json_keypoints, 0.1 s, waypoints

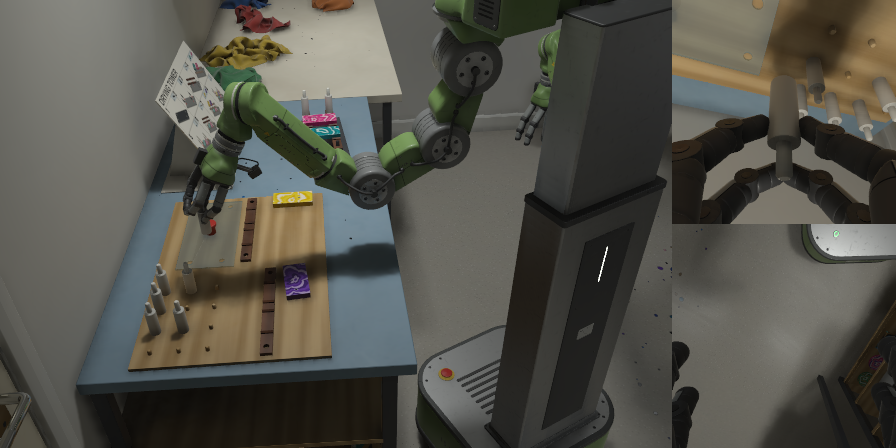R 338 -310 23, 0 0 -100, 0 100 0, 126, tips 18 -74 147, 18 74 147, -18 74 147, -18 -74 147. L 246 728 175, 8 53 -85, -99 15 0, 16, tips 18 16 146, 18 -17 146, -18 -6 143, -18 6 143. Base. Camera -830 936 887, 73 -35 -58, -47 -88 -5
{"right": {"points": [337.8, -309.9, 142.6, 337.5, -383.1, 22.7, 337.6, -237.0, 22.5], "thumb": [18.4, -73.8, 146.7], "index": [18.4, 73.6, 146.7], "middle": [-18.4, 73.6, 146.7], "ring": [-18.4, -73.6, 146.7]}, "left": {"points": [236.3, 664.3, 276.7, 228.1, 730.4, 175.2, 264.1, 725.0, 175.3], "thumb": [18.1, 15.7, 146.4], "index": [18.4, -16.7, 146.1], "middle": [-18.4, -6.0, 142.9], "ring": [-18.4, 6.2, 142.9]}, "base": [0.0, 0.0, 0.000]}

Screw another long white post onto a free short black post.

{"right": {"points": [337.6, -309.8, 142.6, 337.5, -382.8, 22.6, 337.5, -236.7, 22.7]}, "left": {"points": [284.0, 600.4, 268.0, 303.4, 662.3, 166.4, 323.2, 652.1, 166.4], "thumb": [18.1, 4.3, 142.1], "index": [18.4, -0.5, 140.0], "middle": [-18.4, 0.0, 139.8], "ring": [-18.4, 0.5, 139.9]}, "base": [-0.1, -0.1, 0.000]}
